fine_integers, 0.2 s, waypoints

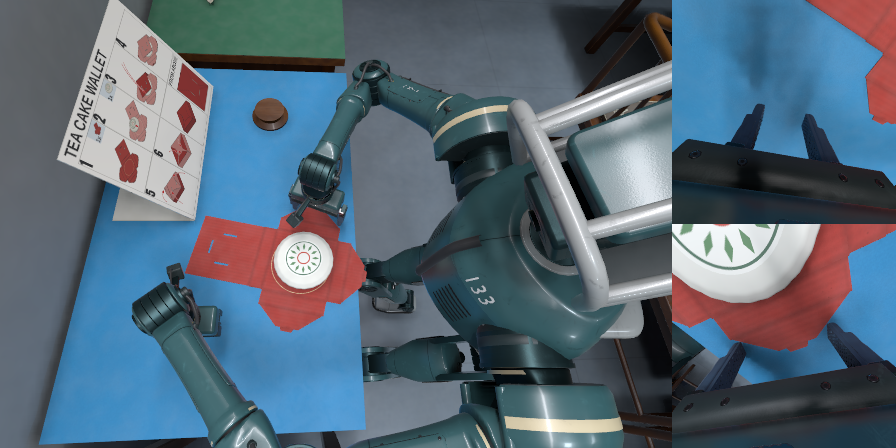R 338 -200 13, -2 -5 -100, 94 -34 0, 106. L 564 91 54, -1 5 -100, -100 -5 0, 50. Base. Camera 346 161 798, -6 -39 -92, -100 -1 7
33829,-19953,1276,25470,17819,-749,10644,56446,9051,5421,-22464,21470,649,4986,0,0,0

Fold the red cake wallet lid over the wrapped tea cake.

35448,-18021,1068,25137,18229,-617,10637,56513,9083,5361,-22477,21483,654,4986,2,4,1
